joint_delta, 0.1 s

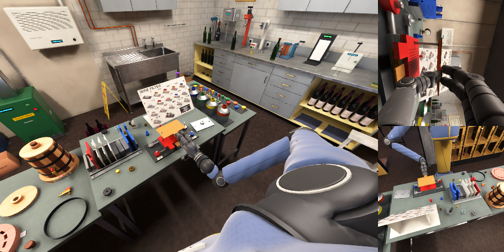R joints 34 61 -95 122 71 -18 36, 691 -290 139, 98 16 8, -8 -1 100, 0, tips 0 -10 176, 15 9 177, -15 9 177. Torso joints 794. Base. Camera 127 -49 777, 65 -36 -67, -49 -87 0

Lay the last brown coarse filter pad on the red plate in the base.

R489491500480503511507501t500527485i500478489m500478489 B500500500
